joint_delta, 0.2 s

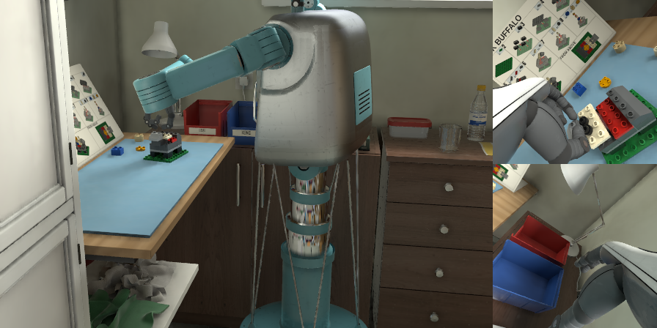R joints -9 59 65 131 82 -109 13, 300 -468 284, 0 0 -100, 100 0 0, 96, tips 15 -12 123, 21 106 124, 4 106 125. L joints 69 46 -79 130 34 -93 85, 442 168 105, 0 0 -100, -99 -12 0, 5, tips 17 -33 107, 18 -62 110, 6 -44 74. Torso joints 333. Base. Camera -590 1696 557, 41 -86 -29, -90 -43 0

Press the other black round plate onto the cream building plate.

R500499500500500500500500 L501499501499501499499501t500500500i500501498m500500500 B500500500
